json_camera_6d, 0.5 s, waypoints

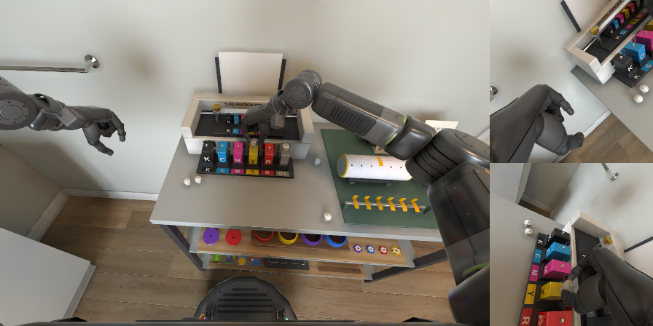R 29 -71 614, -1 62 78, -89 -35 28, 7, tips 15 32 124, 15 63 125, 7 45 63, -10 42 56, -21 41 51. L -341 -51 517, 1 62 78, -27 76 -60, 21, tips 15 -22 124, 15 -72 126, 7 -44 74, -10 -40 66, -21 -39 59. Base. Head 0 50. Camera 564, 0 -62 -78
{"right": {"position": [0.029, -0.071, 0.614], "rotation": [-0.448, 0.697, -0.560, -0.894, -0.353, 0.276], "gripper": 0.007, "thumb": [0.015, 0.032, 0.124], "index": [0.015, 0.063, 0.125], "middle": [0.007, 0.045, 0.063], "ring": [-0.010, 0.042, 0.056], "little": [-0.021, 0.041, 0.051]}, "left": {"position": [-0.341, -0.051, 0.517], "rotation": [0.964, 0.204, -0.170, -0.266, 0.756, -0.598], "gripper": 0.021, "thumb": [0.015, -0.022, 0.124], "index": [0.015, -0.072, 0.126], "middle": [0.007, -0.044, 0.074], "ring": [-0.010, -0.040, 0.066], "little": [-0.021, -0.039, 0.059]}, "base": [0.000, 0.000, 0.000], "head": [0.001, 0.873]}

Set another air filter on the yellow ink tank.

{"right": {"position": [0.028, -0.069, 0.625], "rotation": [-0.502, 0.678, -0.537, -0.865, -0.397, 0.307], "gripper": 0.000, "thumb": [0.016, 0.045, 0.120], "index": [0.018, 0.050, 0.121], "middle": [0.007, 0.045, 0.063], "ring": [-0.010, 0.043, 0.056], "little": [-0.021, 0.041, 0.051]}, "left": {"position": [-0.341, -0.050, 0.516], "rotation": [0.964, 0.205, -0.170, -0.266, 0.757, -0.597], "gripper": 0.021, "thumb": [0.016, -0.022, 0.125], "index": [0.015, -0.071, 0.126], "middle": [0.007, -0.044, 0.074], "ring": [-0.010, -0.041, 0.065], "little": [-0.022, -0.039, 0.060]}, "base": [0.000, 0.000, 0.000], "head": [0.001, 0.872]}
